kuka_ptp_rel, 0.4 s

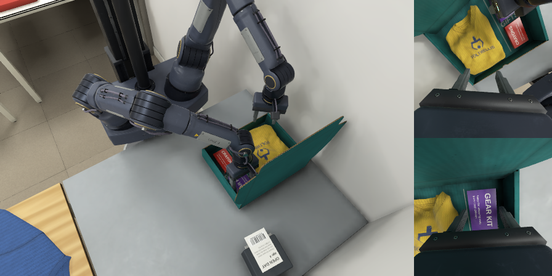R joints -29 73 13 66 -47 53 65, 538 134 39, 21 -1 -98, -1 -100 0, 74. L joints -28 21 -42 105 -7 56 -47, 423 292 192, 0 0 -100, -64 -77 0, 59. Torso joints 474. Base. Camera 781 -181 985, -43 27 -86, 52 85 0

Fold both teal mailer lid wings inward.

R: PTP_REL {A1 -1.07, A2 -3.78, A3 0.40, A4 1.88, A5 0.93, A6 1.61, A7 0.12}
